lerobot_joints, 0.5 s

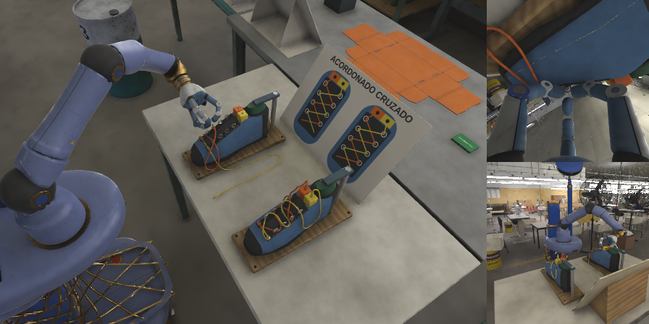R joints -23 54 15 78 -68 102 116, 560 58 120, 11 -94 -31, 45 -23 86, 12, tips 0 -14 132, 12 7 133, -12 7 133. Torso joints 453. Base. Camera 282 -612 856, 31 53 -79, 86 -51 0
{"j1.pos": -22.9, "j2.pos": 54.1, "j3.pos": 14.6, "j4.pos": 78.3, "j5.pos": -68.0, "j6.pos": 102.5, "j7.pos": 115.7, "grip.pos": 8, "thumb_x.pos": 0.0, "thumb_y.pos": -13.8, "thumb_z.pos": 132.1, "index_x.pos": 12.3, "index_y.pos": 6.9, "index_z.pos": 132.6, "middle_x.pos": -11.8, "middle_y.pos": 6.7, "middle_z.pos": 132.7, "t1.pos": 452.7, "forward.pos": 0.0, "left.pos": 0.0, "turn_left.pos": 0.0}

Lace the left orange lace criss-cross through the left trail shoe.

{"j1.pos": -22.5, "j2.pos": 53.5, "j3.pos": 13.5, "j4.pos": 80.0, "j5.pos": -67.8, "j6.pos": 100.6, "j7.pos": 116.2, "grip.pos": 6, "thumb_x.pos": 0.0, "thumb_y.pos": -11.8, "thumb_z.pos": 132.1, "index_x.pos": 10.3, "index_y.pos": 5.9, "index_z.pos": 132.6, "middle_x.pos": -8.8, "middle_y.pos": 5.7, "middle_z.pos": 132.7, "t1.pos": 452.7, "forward.pos": 0.0, "left.pos": -0.1, "turn_left.pos": 0.0}
